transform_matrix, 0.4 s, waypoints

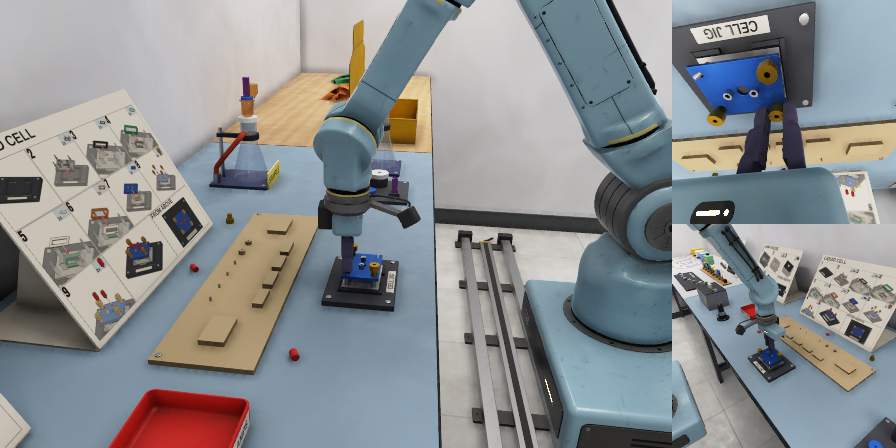R 471 0 60, -1 1 -100, -8 100 1, 15. Base. Camera 382 765 459, 13 -91 -40, -99 -14 1
matrix: -0.997 -0.079 -0.006 0.471 -0.079 0.997 0.006 0.000 0.005 0.006 -1.000 0.060; gripper: 0.015
base: 0.000 0.000 0.000

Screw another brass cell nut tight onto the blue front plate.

matrix: -0.668 0.744 0.003 0.477 0.744 0.668 0.007 -0.004 0.003 0.007 -1.000 0.059; gripper: 0.005
